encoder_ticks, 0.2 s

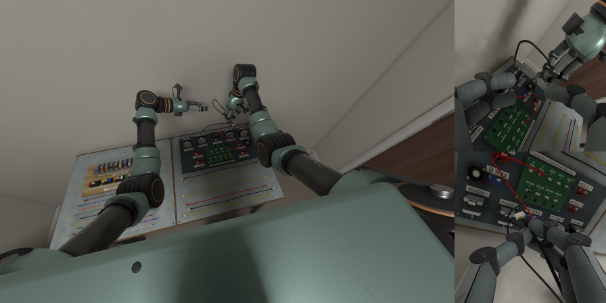R joints 46 -5 60 9 -105 -109, 631 -148 238, -2 21 -98, -42 89 20, 0, tips 0 -5 147, 12 6 148, -12 2 148. L joints 37 -8 67 52 -81 51, 656 -24 318, 23 -85 -47, -77 -45 44, 30, tips 0 24 130, 12 -23 131, -12 -23 130. Torso joints 889. Base. Camera 121 -15 812, 50 -11 -86, -22 -98 0
2567,1996,2728,2152,849,809,0,0,-5,147,12,6,148,-12,2,148,2469,1962,2812,2638,1126,2632,30,0,24,130,12,-23,131,-12,-23,130,889,0,0,2048

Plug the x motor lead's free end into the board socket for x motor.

2568,1996,2730,2153,845,810,0,0,2,143,12,0,145,-12,-3,146,2470,1964,2813,2641,1123,2633,30,0,24,130,12,-23,131,-12,-23,131,889,0,0,2048
